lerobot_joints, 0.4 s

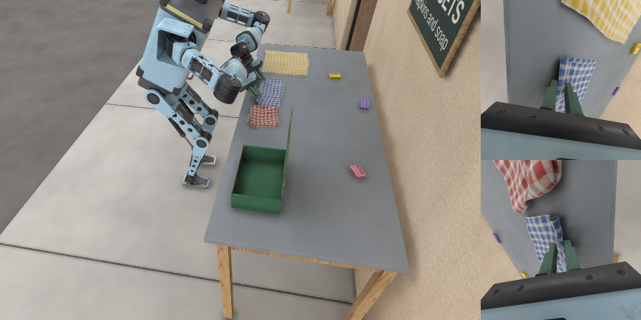R joints 104 41 -106 138 27 -90 15, 427 -150 21, 61 -1 -79, -79 2 -61, 16. L joints 101 15 -101 123 32 -99 17, 431 12 22, 61 -1 -79, 79 -1 61, 16. Torso joints 387. Base. Camera 554 -1558 973, -11 69 -71, 99 15 0
{"right_j1.pos": 104.3, "right_j2.pos": 41.0, "right_j3.pos": -106.2, "right_j4.pos": 138.0, "right_j5.pos": 26.8, "right_j6.pos": -90.4, "right_j7.pos": 14.7, "right_grip.pos": 14, "left_j1.pos": 101.3, "left_j2.pos": 15.2, "left_j3.pos": -100.6, "left_j4.pos": 122.8, "left_j5.pos": 32.0, "left_j6.pos": -99.0, "left_j7.pos": 17.3, "left_grip.pos": 14, "t1.pos": 386.6, "forward.pos": 0.0, "left.pos": 0.0, "turn_left.pos": 0.0}

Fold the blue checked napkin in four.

{"right_j1.pos": 104.7, "right_j2.pos": 41.0, "right_j3.pos": -105.7, "right_j4.pos": 139.2, "right_j5.pos": 27.5, "right_j6.pos": -91.5, "right_j7.pos": 15.0, "right_grip.pos": 14, "left_j1.pos": 101.6, "left_j2.pos": 15.1, "left_j3.pos": -100.1, "left_j4.pos": 123.9, "left_j5.pos": 32.6, "left_j6.pos": -100.1, "left_j7.pos": 17.6, "left_grip.pos": 14, "t1.pos": 386.6, "forward.pos": 0.0, "left.pos": -0.1, "turn_left.pos": 0.0}
